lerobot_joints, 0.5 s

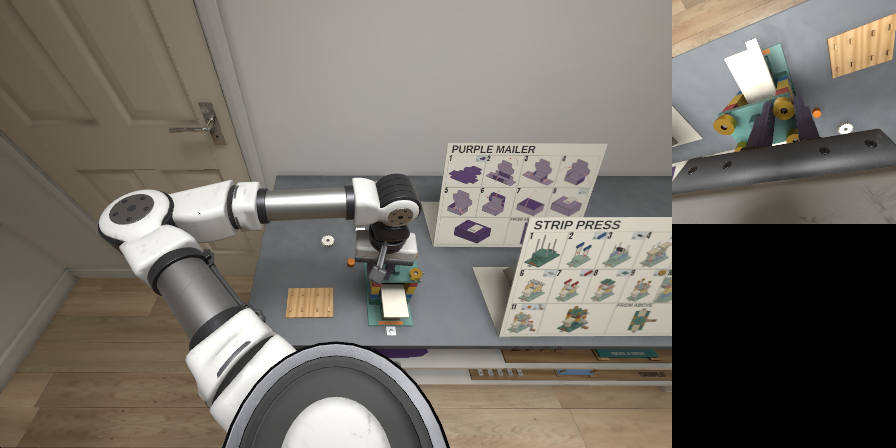R joints -53 91 89 139 88 90 99, 544 -93 152, -1 0 -100, 9 100 0, 26. Torso joints 686. Base. Head 0 50. Camera 247 0 673, 64 0 -77, 0 -100 0
{"j1.pos": -52.5, "j2.pos": 91.2, "j3.pos": 88.9, "j4.pos": 138.9, "j5.pos": 88.1, "j6.pos": 89.8, "j7.pos": 98.7, "grip.pos": 23, "t1.pos": 686.3, "forward.pos": 0.0, "left.pos": 0.0, "turn_left.pos": 0.0, "pan.pos": 0.1, "tilt.pos": 50.1}

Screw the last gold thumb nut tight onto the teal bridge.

{"j1.pos": -52.5, "j2.pos": 91.2, "j3.pos": 88.9, "j4.pos": 138.9, "j5.pos": 88.1, "j6.pos": 89.8, "j7.pos": 98.2, "grip.pos": 32, "t1.pos": 686.3, "forward.pos": 0.0, "left.pos": 0.1, "turn_left.pos": 0.0, "pan.pos": 0.1, "tilt.pos": 50.0}
